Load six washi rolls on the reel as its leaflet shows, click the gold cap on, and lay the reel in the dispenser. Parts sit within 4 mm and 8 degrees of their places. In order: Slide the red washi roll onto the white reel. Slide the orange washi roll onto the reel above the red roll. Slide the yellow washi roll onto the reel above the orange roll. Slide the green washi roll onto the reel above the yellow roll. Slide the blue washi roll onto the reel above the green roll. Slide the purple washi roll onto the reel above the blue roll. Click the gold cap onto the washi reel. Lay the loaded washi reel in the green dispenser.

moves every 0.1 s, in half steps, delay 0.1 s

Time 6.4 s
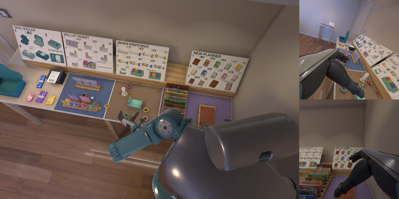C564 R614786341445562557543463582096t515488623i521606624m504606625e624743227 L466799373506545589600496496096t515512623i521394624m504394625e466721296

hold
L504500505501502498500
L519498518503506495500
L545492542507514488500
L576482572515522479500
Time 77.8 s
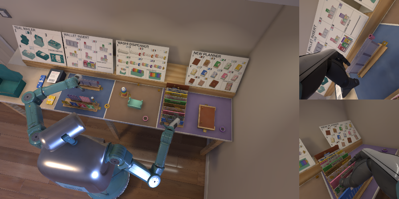C564 R542827378475557578595500531033t515513624i515580625m507544574e504834274 L357828449466594505483499402034t515487625i515420626m506456574e303787392

R594536457498520499500
R594542462498520499500
R594546469500520500500
R594554474500520500500e506500513
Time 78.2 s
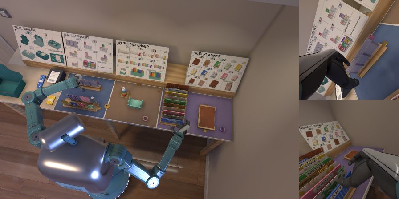C564 R562835370486558580599500517033t515513624i515580625m507544574e503834272 L357828449466594505483499402034t515487625i515420626m506456574e303787392

R588556479500520500500e511498518
R583556484500518500500
R569550489499516497500
R550536494499514497500
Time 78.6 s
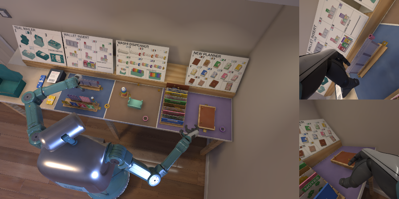C564 R581847366496557582600501504033t515513624i515580625m507544574e505834276 L357828449466594505483499402034t515487625i515420626m506456574e303787392

R530520496
R513508498500504500500
hold
hold
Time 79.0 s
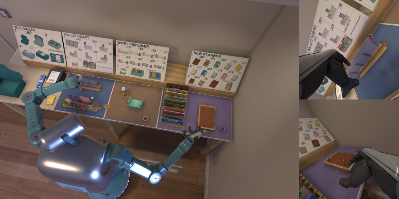C564 R586851365501558582600500499033t515513624i515580625m507544574e506834279 L357828449466594505483499402034t515487625i515420626m506456574e303787392

hold
B500497500
B500488500
R502502501 B499474500
B499461500
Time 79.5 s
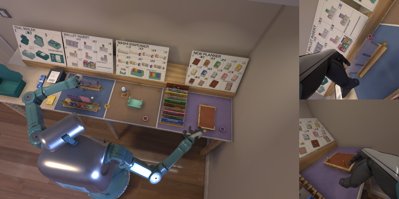C564 R587850365501558582600500499033t515513624i515580625m507544574e508835279 L359828449466594505483499402034t515487625i515420626m506456574e304787392

B499451501
B498444501
B498439501
B498438500
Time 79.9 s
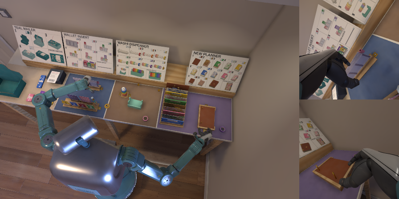C564 R607851361501558582600500499033t515513624i515580625m507544574e527835275 L378828445466594505483499402034t515487625i515420626m506456574e324787387

B499439500
B499444501
B499452501
B499463500
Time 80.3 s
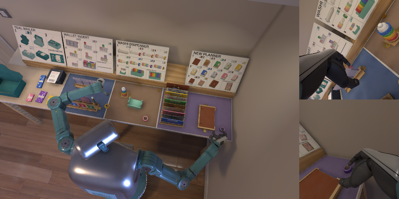C564 R633851356500558582600500499033t515513624i515580625m507544574e553835270 L404828439466594505483499401034t515487625i515420626m506456574e350787382

B499475500
B499488500
hold
hold
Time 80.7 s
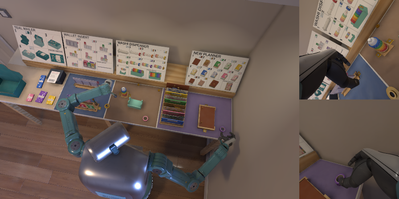C564 R645851353500558582600500500033t515513624i515580625m507544574e565835268 L416827436466594505483499401034t515487625i515420626m506456574e361787379

hold
hold
hold
hold
